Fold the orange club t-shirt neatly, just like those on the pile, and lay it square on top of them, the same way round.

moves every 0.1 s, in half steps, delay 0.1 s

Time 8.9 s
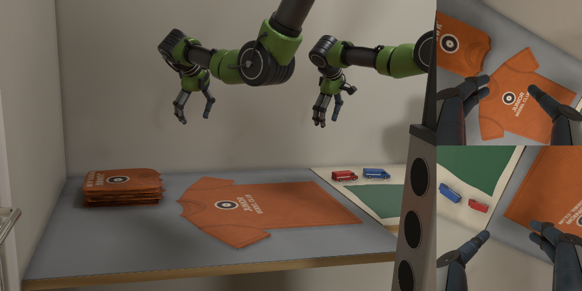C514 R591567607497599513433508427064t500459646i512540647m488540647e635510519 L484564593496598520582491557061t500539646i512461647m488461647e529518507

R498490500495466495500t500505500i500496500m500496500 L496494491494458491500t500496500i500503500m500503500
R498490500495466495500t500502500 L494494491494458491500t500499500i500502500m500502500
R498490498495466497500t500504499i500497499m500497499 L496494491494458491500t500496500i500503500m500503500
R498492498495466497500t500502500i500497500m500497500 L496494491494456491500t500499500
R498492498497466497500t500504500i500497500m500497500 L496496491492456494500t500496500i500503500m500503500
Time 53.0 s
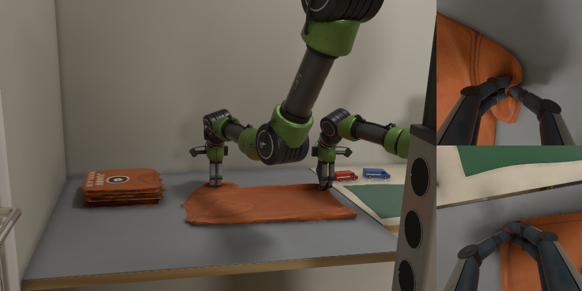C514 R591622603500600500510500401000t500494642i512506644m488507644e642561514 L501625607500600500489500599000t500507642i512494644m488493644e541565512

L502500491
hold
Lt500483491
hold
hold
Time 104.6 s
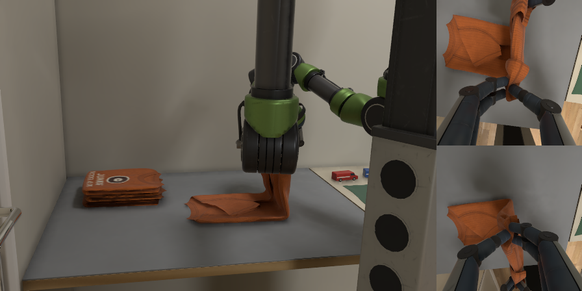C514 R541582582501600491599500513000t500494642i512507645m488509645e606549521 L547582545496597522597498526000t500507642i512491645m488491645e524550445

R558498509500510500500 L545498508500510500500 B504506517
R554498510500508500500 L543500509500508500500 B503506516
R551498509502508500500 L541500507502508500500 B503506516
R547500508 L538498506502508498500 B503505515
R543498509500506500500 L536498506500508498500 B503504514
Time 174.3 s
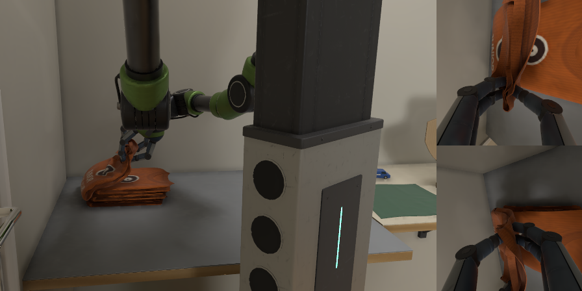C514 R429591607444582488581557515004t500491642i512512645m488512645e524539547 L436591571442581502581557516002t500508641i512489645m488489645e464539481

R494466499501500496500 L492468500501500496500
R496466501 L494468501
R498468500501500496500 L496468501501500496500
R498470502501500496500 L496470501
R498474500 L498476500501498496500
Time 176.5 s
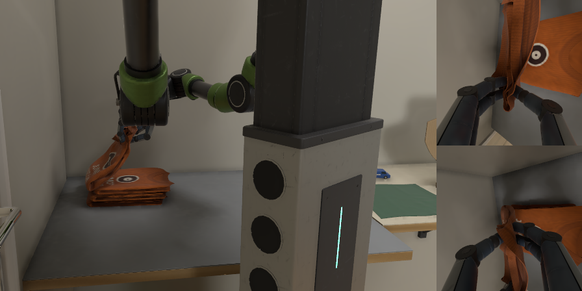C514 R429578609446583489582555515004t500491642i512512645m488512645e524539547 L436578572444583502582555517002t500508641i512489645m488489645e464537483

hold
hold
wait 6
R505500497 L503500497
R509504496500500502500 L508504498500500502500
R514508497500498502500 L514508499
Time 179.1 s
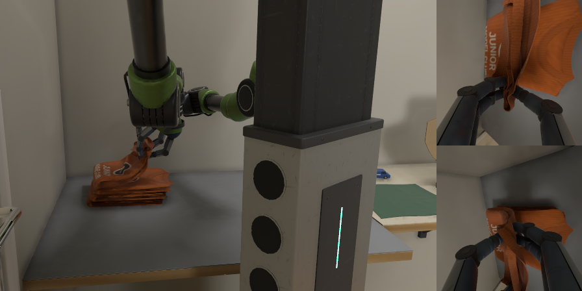C514 R442591610443581488579559516004t500491642i512512645m488512645e530542545 L450591574441581502580558517002t500508641i512489645m488489645e469537483

R516526498 L516526498
R516526498 L514526499
R514526499 L514528499
R512526499 L514528499
R512526499 L514528499
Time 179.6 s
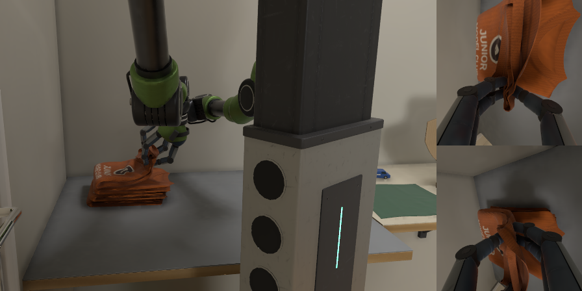C514 R445598611443581488579559516004t500491642i512512645m488512645e531542546 L453597574441581502580558517002t500508641i512489645m488489645e471537484

R512528497 L512528497
R510526498 L510526498
R508524498 L509524496
R506518499 L507520496
R506514499 L505516497
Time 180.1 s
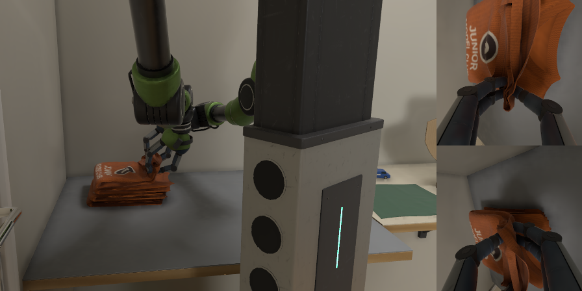C514 R447604611443581488579559516004t500491642i512512645m488512645e531541547 L455603574441581502580558517002t500508641i512489645m488489645e471537484

hold
hold
hold
R499498496
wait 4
R499498496
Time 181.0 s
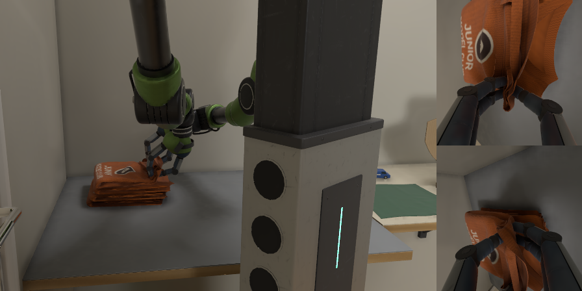C514 R448605611443581488579559516004t500491642i512512645m488512645e531541547 L456605574441581502580558517002t500508641i512489645m488489645e472536485

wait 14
R502498498499502496500 L502498498500500498500
R504498499501502494500t500515493i500487495m500487495 L503500497501500494500
R506498499500502490500t500510496i500491497m500491497 L506500499502500489500t500490496i500511496m500511495
R506498499501502487500t500508497i500493497m500493498 L506500499503500487500t500500501i500502499m500503499
R506498499503502487500t500505499i500495499m500495499 L506498499503500487500t500508504i500496501m500496501
R506498499503500485500t500497501i500501500m500500501 L505498497503502485500t500510503i500494501m500494501
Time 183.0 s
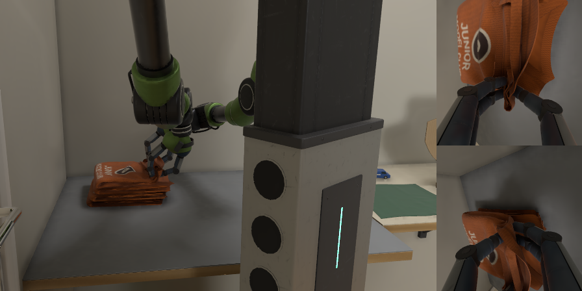C514 R448605611447584489583555515005t500491642i512512645m488513645e531542547 L457605575445583502582554517003t500509642i512489645m488489645e471537484

R506498499503500485500t500492502i500504501m500503501 L505498497503502485500t500509502i500494501m500494501
R504498499503500485500t500490502i500506501m500505501 L504498499503500485500t500507501i500495501m500495501
R503498497503500485500t500491502i500505501m500505501 L504500499503500485500t500503500i500498500m500498500
R503498497504500483500t500493501i500505500m500505500 L504498499502500483500t500502500i500497500m500497500
R503498497504500483500t500497500i500503500m500503500 L504498499504500483500
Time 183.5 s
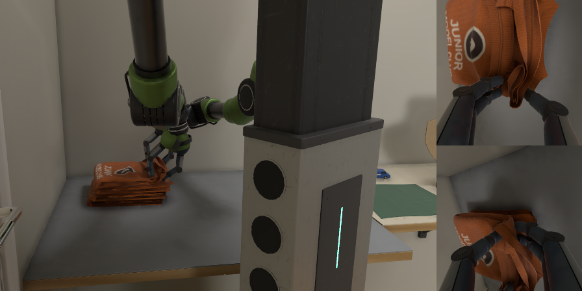C514 R450606611457590490588544516022t500479645i512518647m488518647e530542546 L458605575455589504588544517022t500521645i512482646m488482647e469537483

R506498499504500483500t500498500i500504500m500504500 L504498499504500483500t500503500i500496500m500496500
R506498499503500485500 L506498499503500485500
R506496499503500485500t500496500i500504500m500504500 L508498498503500485500t500504500i500496500m500496500
R508496498503500485500t500497500 L508498498500498484500
R508496500500500484500t500496500i500503500m500503500 L508498498500498484500t500504500i500496500m500496500
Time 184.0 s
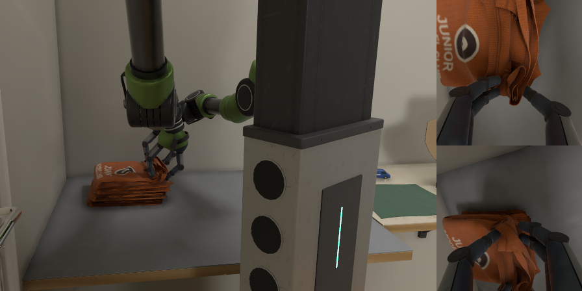C514 R451606611468595493593533517031t500475645i512523647m488523647e529542545 L460605575466594506593532518031t500525646i512477646m488477647e467538482

R510496500500500484500t500497500i500504500m500504500 L508496500498498484500i500496500m500496500
R510494500500500484500t500497500i500504500m500504500 L510494500500500484500t500504500i500496500m500496500
R512494499502500483500t500496500i500504500m500504500 L513494501500500484500t500504500i500496500m500496500
R514494499502498483500i500504500m500504500 L515494501500500484500t500504500i500496500m500497500
R516492500502498483500t500495500i500505500m500505500 L516492500502500483500t500504500i500495500m500496500
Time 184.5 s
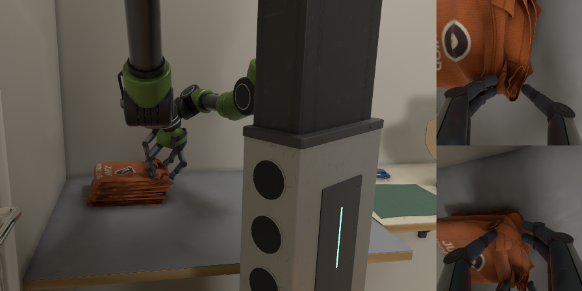C514 R454605612480598493596521517042t500470646i512529647m488529647e528541546 L462605576478597505596521519042t500530646i512471646m488471647e465537483

R521490501502500483500 L518490500502500483500t500503500m500496500
R525486502504500483500t500495500i500505500m500505500 L523488501504500483500t500505500i500495500m500495500
R527484502504500483500 L527484502504500483500
R527482500503500485500t500496500i500504500m500504500 L527482502502500483500t500504500i500496500m500496500
R525480501503500487500 L525480501503500485500
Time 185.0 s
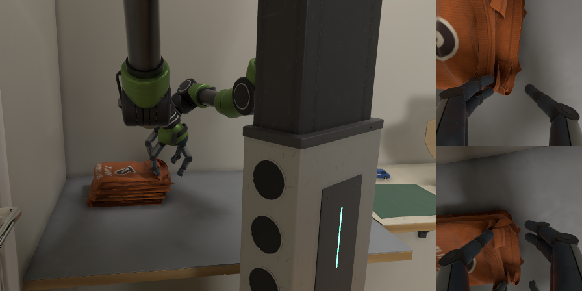C514 R459603613492600495598508518054t500464645i512535647m488535647e528541546 L467603577490599507598508519054t500536646i512465646m488465647e465537483

R521480501502500489500 L521480501502500489500
R516478500502500491500 L518478500502500491500
R515474501500500492500 L515476501501500494500
R512472499501500494500 L512474499501500496500
R508472498 L508472498
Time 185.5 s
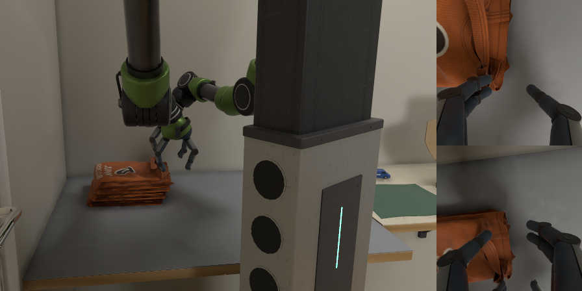C514 R463599613499600496598502518058t500462645i512537647m488537647e528541545 L471599577497600508598501519058t500538646i512463646m488463647e465537483

R503472497 L503470497502500498500
R501470496 L502470498
R499470496 L498470498
R495468497 L495470497
R493470497 L493470495
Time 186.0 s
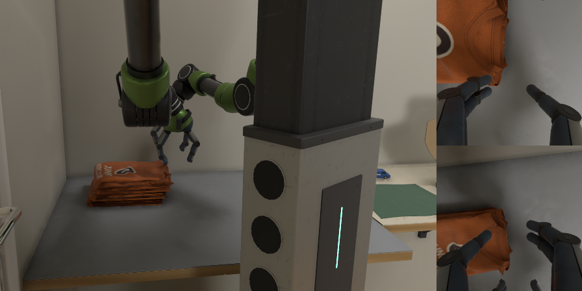C514 R464593614500600497598500518058t500462645i512537647m488537647e528541546 L472593577499600509598500519058t500538646i512463646m488463647e465538483

R495478497 L495478495
R497488497
hold
hold
hold
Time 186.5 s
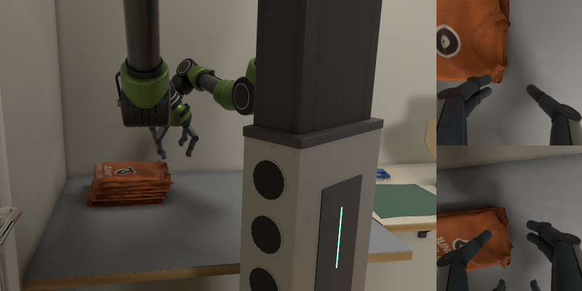C514 R463589613500600496598500518058t500462645i512537647m488537647e527541546 L471589577499600509598500519058t500538646i512463646m488463647e464538483

R510502498499500506500m500499500 L493498497t500499500i500501500m500501500
R518508498498500511500t500505499i500496499m500496499 L483498496t500495500i500503500m500504500
R526512496498500517500t500503500i500497500m500496500 L470498493500500498500t500497500m500503500
R528514496498500519500t500505500i500496500m500496500 L461498490t500495499i500504499m500504499
R527516494496500519500t500513498i500490499m500490499 L452500486500502498500t500487497i500511498m500510498
R524520490496500519500t500505500i500495500m500495500 L445500486502502498500t500495500i500505500m500505500
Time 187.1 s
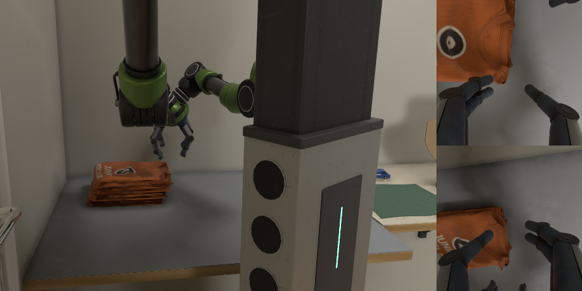C514 R467592613491599495598510518049t500467645i512533646m488532647e532543543 L466589576499600509598499519049t500533645i512467646m488467646e462537482

R522520489497500521500t500503500i500496500m500496500 L440502487502502498500t500498501i500503501m500503501
R522524487497500521500t500503500i500497500m500497500 L440502487t500498501i500501501m500502501
R521524485497500523500t500502500i500498500m500497500 L440502487501502496500t500498501
R521528483496500526500t500503500i500497500m500497500 L440502487t500497500i500503500m500503500
R522530479496502528500t500511497i500491498m500491498 L441502485501500496500t500489497i500509498m500509498
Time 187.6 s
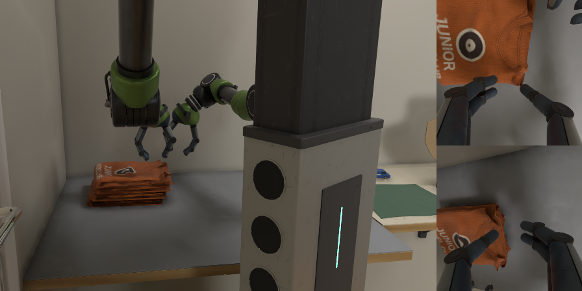C514 R471597611475597492595526517034t500474645i512526646m488525646e538545539 L454590574502600509598496518036t500526645i512473646m488474647e457537482

R521534475496502530500t500503501i500496501m500496501 L441504485t500495500i500504500m500505500
R520538471496502530500t500502502i500497501m500496501 L441506485501500496500i500504501m500504501
R520540469496500530500t500501502i500497501m500497501 L442510487t500499501i500502501m500503501
R516538470498500525500t500501500i500499500m500498500 L442514487501500496500i500504500m500504500
R514538472497500523500t500507497i500494498m500494498 L444518488t500496499m500503499
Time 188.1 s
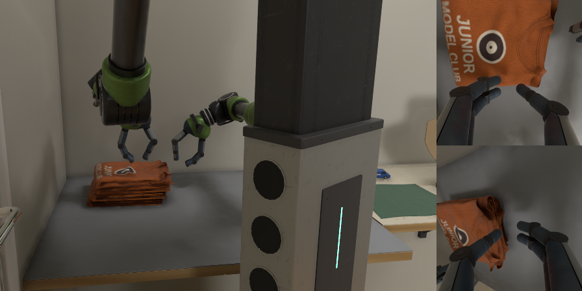C514 R475605606455589490587546516022t500480646i512520647m488519647e543548533 L441592572505599510598493518023t500519645i512479646m488481647e451536482

R508536473498500519500t500502500i500497500m500498500 L448518487501500496500t500490497i500508498m500508498
R506536474497500515500t500502500i500498500m500498500 L454518488t500500501i500502500m500501500
R504534474497500513500t500506498i500495499m500495498 L463516490t500498499i500503499m500503499
R502532475499500513500t500501500i500499500m500499500 L472512492500500498500t500503502i500500501m500499501
R501530477498500511500t500502499i500497499m500497499 L482506494t500498500i500501500m500502500
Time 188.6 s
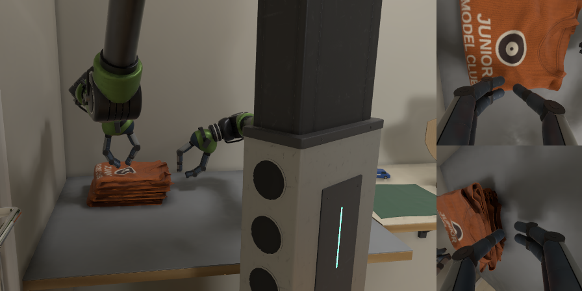C514 R476612601445583488581556515013t500485644i512516646m488515646e544548531 L432595570507599510598491517013t500515644i512484646m488485646e447534483

R499528478500500508500t500497502i500500501m500502501 Lt500493498i500504499m500505499
R496522482499500506500t500500501i500499500m500500501 Lt500501501i500500501m500500501
R493516485t500504499i500497499m500497499 Lm500498501
R489510486t500499501i500501501m500501501
R485508487 Lt500502500
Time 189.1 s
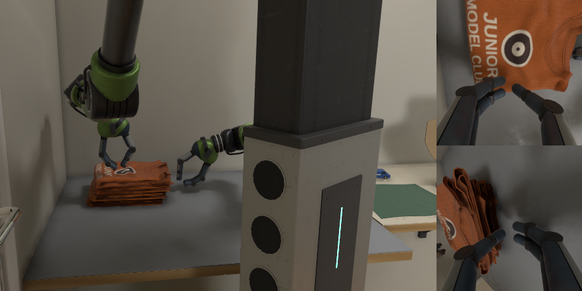C514 R476617597440579488578562514010t500486645i512514646m488513646e544548531 L429596570508599510598490518011t500514645i512485647m488486646e446534484

R483506489t500497501i500502501
R484502491m500501500
R486500493
R488498492
R490498492t500498500
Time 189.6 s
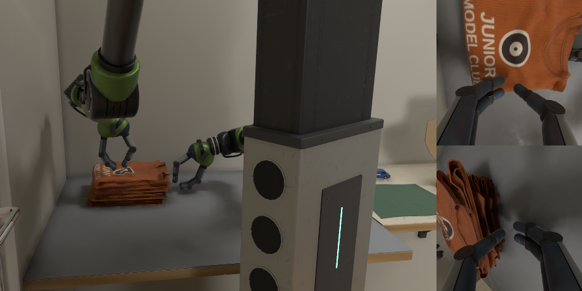C514 R472619596440579488578562514013t500485645i512515647m488515647e544548531 L429596570508599510598491518014t500516645i512485647m488485647e446534484

R490498492
R492498494t500498501
R492498494
hold
hold
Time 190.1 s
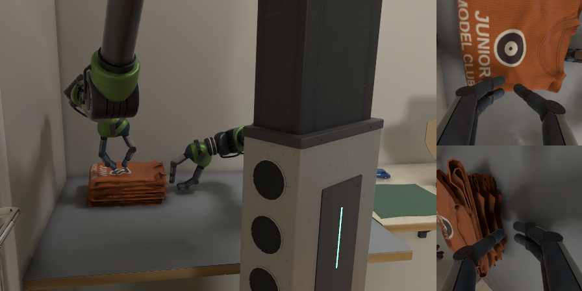C514 R470619595440579488578561514014t500483646i512515647m488515647e543548530 L429596570508599510598491518014t500516645i512485647m488485647e446534484

hold
R509496502500500498500
R517492504
R520486508501500496500
R516482509503500493500t500501500
